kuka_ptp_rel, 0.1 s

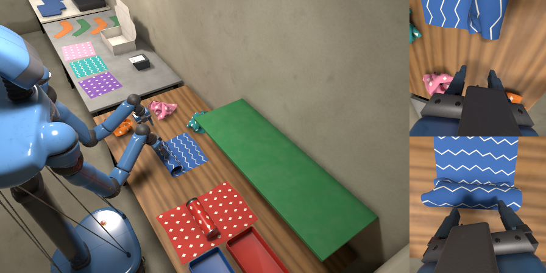R joints -31 14 105 -11 -99 13, 525 6 110, 38 1 -92, 23 -97 8, 90. L joints 2 14 109 1 -110 -93, 540 233 116, 23 0 -97, -97 1 -23, 52. Torso joints 672. Base. Camera 139 -1033 1348, 38 58 -72, 85 -53 2

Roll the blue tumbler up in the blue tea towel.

R: PTP_REL {A1 -0.94, A2 -0.10, A3 -0.10, A4 -1.13, A5 0.09, A6 4.26}
R: GRIP(93.1)
L: PTP_REL {A1 0.58, A2 -0.44, A3 0.57, A4 0.15, A5 -0.15, A6 -0.51}
